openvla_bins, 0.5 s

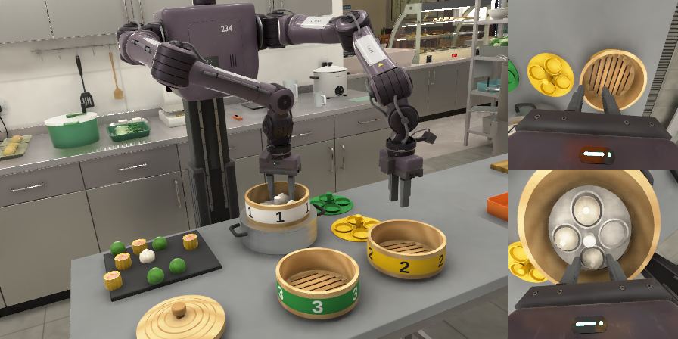R 80 75 1207, 8 94 33, -92 -6 38, 48. L 360 74 1039, 8 94 33, 29 29 -91, 33. Base. Camera 584, -8 -94 -33

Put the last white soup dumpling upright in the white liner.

86 87 98 126 109 121 111 128 128 128 128 128 128 76 128 128 128
